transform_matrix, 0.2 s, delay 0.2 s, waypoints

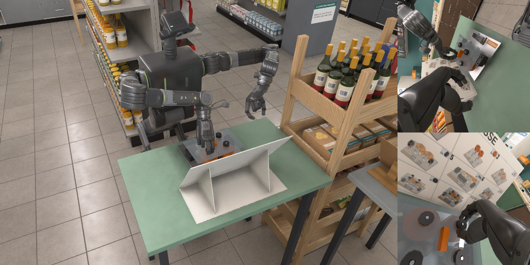R 447 -17 98, 0 0 -100, 94 -35 0, 21, tips 16 29 124, 23 65 125, 7 66 125, -11 43 56, -22 42 51. L 418 258 172, 48 4 -88, 6 99 9, 45, tips 15 -17 124, 24 -76 125, 6 -77 125, -10 -40 66, -21 -39 59. Base. Camera 1319 -508 992, -70 35 -63, 46 89 -1
right matrix: 0.345 0.939 0.000 0.447 0.939 -0.345 0.003 -0.017 0.003 -0.001 -1.000 0.098; gripper: 0.021; thumb: 0.016 0.029 0.124; index: 0.023 0.065 0.125; middle: 0.007 0.066 0.125; ring: -0.011 0.043 0.056; little: -0.022 0.042 0.051
left matrix: -0.875 0.064 0.481 0.418 0.097 0.994 0.044 0.258 -0.475 0.085 -0.876 0.172; gripper: 0.045; thumb: 0.015 -0.017 0.124; index: 0.024 -0.076 0.125; middle: 0.006 -0.077 0.125; ring: -0.010 -0.040 0.066; little: -0.021 -0.039 0.059
base: 0.000 0.000 0.000

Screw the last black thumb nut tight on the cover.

right matrix: 0.695 0.719 -0.006 0.447 0.719 -0.695 -0.002 -0.017 -0.006 -0.003 -1.000 0.098; gripper: 0.026; thumb: 0.015 0.026 0.124; index: 0.023 0.066 0.125; middle: 0.006 0.069 0.125; ring: -0.011 0.043 0.055; little: -0.021 0.040 0.052
left matrix: -0.873 0.076 0.481 0.418 0.109 0.993 0.041 0.258 -0.475 0.089 -0.876 0.172; middle: 0.006 -0.076 0.125; ring: -0.010 -0.040 0.065
base: 0.000 0.000 -0.001
